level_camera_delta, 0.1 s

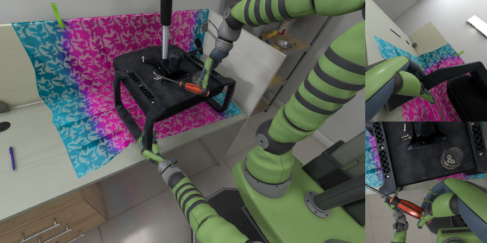R 121 400 512, -23 60 -76, -3 78 63, 25, tips 14 22 148, 22 62 144, 6 63 144. L -70 647 466, -8 0 100, 100 -1 8, 19, tips 16 -28 149, 22 -64 142, 6 -60 141. Camera 785, 8 76 65, 99 -11 0

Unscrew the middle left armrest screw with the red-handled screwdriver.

R500499500500500500485t504537496i497478491m500487495 L504499494500499501485t501481498i499522493m500504498
